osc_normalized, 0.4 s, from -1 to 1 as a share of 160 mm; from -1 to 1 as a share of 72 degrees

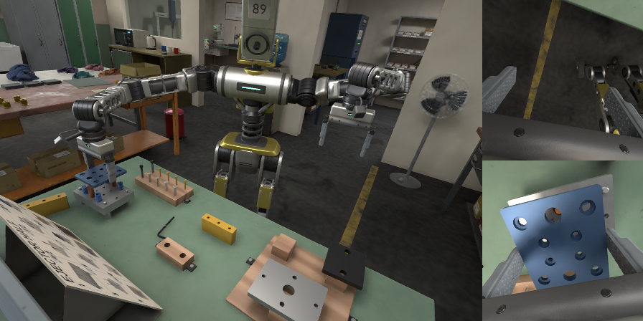R 529 -386 131, 0 1 -100, -29 -96 -1, 98. L 366 340 293, 0 0 -100, -26 -97 0, 110. Base. Camera 1112 176 590, -87 -16 -47, -23 97 9

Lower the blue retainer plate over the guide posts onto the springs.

[-0.008, -0.029, -0.098, 0.000, 0.000, 0.000, -0.59, 0.000, 0.000, 0.000, 0.000, 0.000, 0.000, -1.00, 0.000, 0.000, 0.000]
